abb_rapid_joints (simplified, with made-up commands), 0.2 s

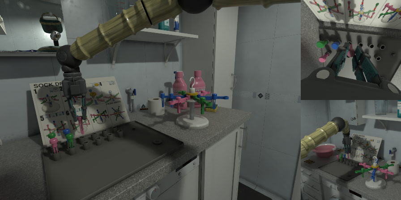R joints 107 2 46 55 130 68 54, 955 44 131, 1 0 -100, -27 -96 0, 20. Torso joints 753. Base. Camera 326 224 307, 71 -66 -22, -69 -72 -5
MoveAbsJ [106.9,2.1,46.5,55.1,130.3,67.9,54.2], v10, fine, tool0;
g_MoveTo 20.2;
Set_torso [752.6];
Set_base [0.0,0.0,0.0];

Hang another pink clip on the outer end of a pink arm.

MoveAbsJ [110.1,6.2,46.4,61.1,129.8,67.4,54.7], v300, fine, tool0;
g_MoveTo 0.0;
Set_base [0.1,0.1,0.0];
